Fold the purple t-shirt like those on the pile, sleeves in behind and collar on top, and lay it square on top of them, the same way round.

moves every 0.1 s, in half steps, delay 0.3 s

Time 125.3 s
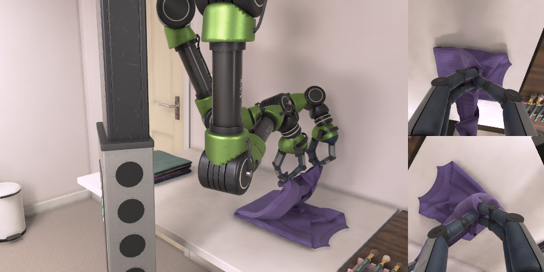C514 R568599505492599508401493492000t500493641i512510644m488509644e513563428 L605598539492599507570511429000t500504640i512494644m488494644e512557537

R520542476505504505500 L517540479507500504500
R519544478506504507500 L517542479508500506500
R521544477506504507500 L517544481508500506500
R519546478509504508500 L517546481506500507500
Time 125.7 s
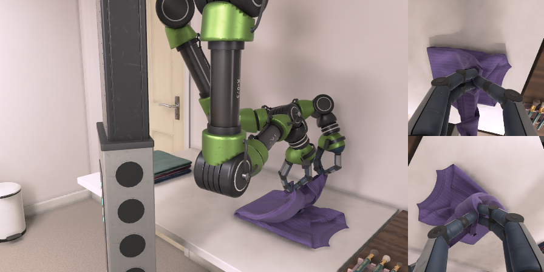C514 R572605502489599511401490494000t500493641i512510644m488509644e511563426 L608605536489599511569516429000t500504640i512494644m488494644e516555536

R519548478509504508500 L517548481508500506500
R517550479509506508500 L515548481509500508500
R517548481507506509500 L513548482509500508500
R516546483507506509500 L512546484509500508500
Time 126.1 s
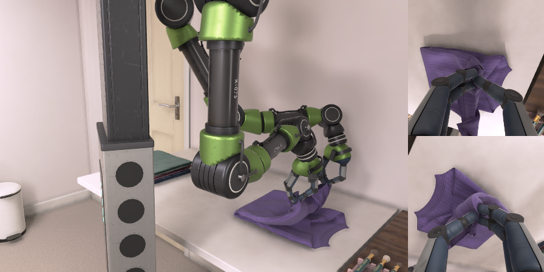C514 R576613498485598515401485496000t500493641i512510644m488509644e509563425 L612613532485598515568521430000t500504640i512494644m488494644e521553534

R515544485507504509500 L511544487509500508500
R511540487509504508500 L509540489508500506500
R509538487509504508500 L508538491508500506500
R507534490509504508500 L508534491508500506500
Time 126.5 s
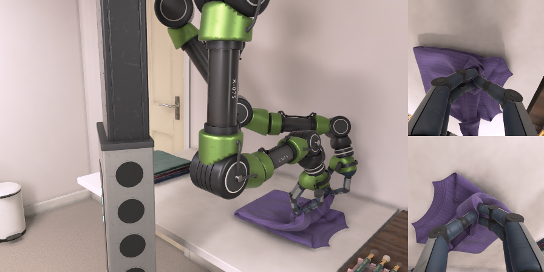C514 R579621495480596520402480498000t500493641i512510644m488509644e509563425 L614622530480596520567529432000t500504640i512494644m488494644e527549532

R508532491507504509500 L508532491509500508500
R506530492507504509500 L506530492509500508500
R505526495507504509500 L502526493509500508500
R501518496 L499516496
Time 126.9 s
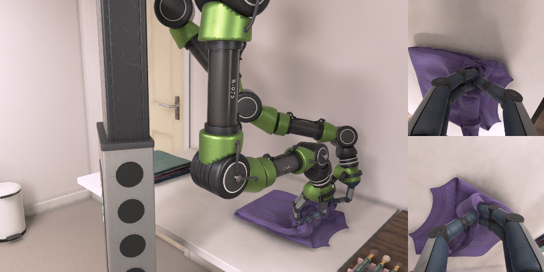C514 R580628493476594525403475499000t500493641i512510644m488509644e509563425 L616628528475594525566535433000t500504640i512494644m488494644e535544530

hold
R498502501
L496498501
hold
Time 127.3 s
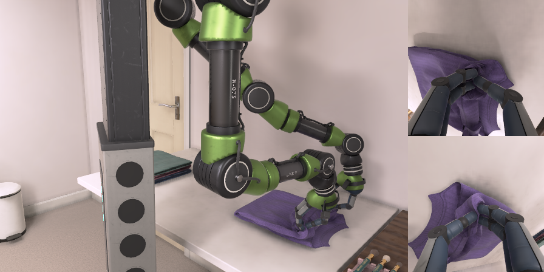C514 R581632492472592528404471500000t500493641i512510644m488509644e510563427 L617632527472591529564540435000t500504640i512494644m488494644e544536528

hold
hold
hold
hold
R496500501 L496498501
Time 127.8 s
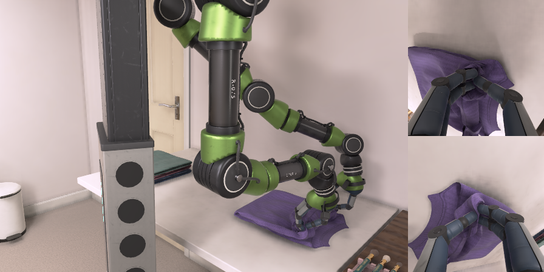C514 R581633492472592529404471500000t500493641i512510644m488509644e510563427 L617633527472591529564541435000t500504640i512494644m488494644e544535528

L494498502
hold
hold
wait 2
R498500501502496499500t500515492i500485494m500486494 L498498501t500486493i500513494m500514494
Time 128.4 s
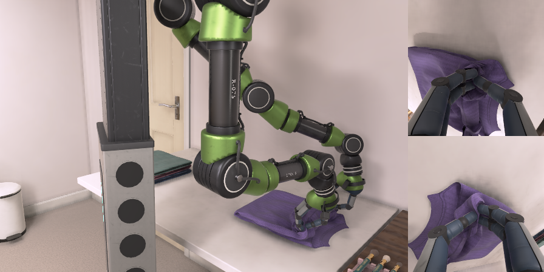C514 R581633492472592529404471500000t500493641i512510644m488509644e510563427 L616633527472591529564541435000t500504640i512494644m488494644e544536528

R500502500501494498500t500514493i500486494m500487494 L499500498t500496499i500504498m500504498
R500502500499494496500t500509497i500490497m500492497 Lt500508504i500494502m500494502
R499502498496498495500t500497502i500501500m500502501 L499502498498502499500t500513504i500490502m500490502
R501500498496500495500t500487504i500508502m500510502 L499500498497502497500t500519505i500485503m500485502
R501500498495502495500m500509502 L499500498495500495500t500510502i500492501m500492501
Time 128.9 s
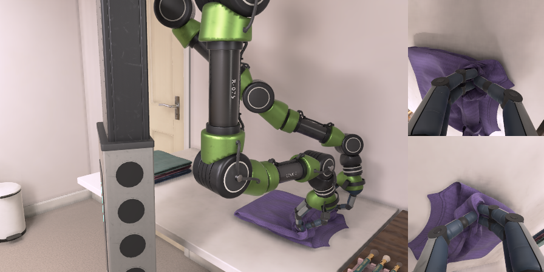C514 R581633492472592529404471499000t500493641i512510645m488509644e510563427 L616633527472591529564541435000t500504641i512494644m488494644e544535528

R501500498492504494500t500484502i500512501m500513501 L501498496494500493500t500509501i500491501m500491501
R501500498492504494500t500494501i500505501m500505501 L501498496491500492500t500503500i500496500m500496500
R503500495492506494500t500494500i500507500m500507500 L503498495491500492500t500505500i500494500m500495500
R505498495492506494500t500497500 L505498495491500492500
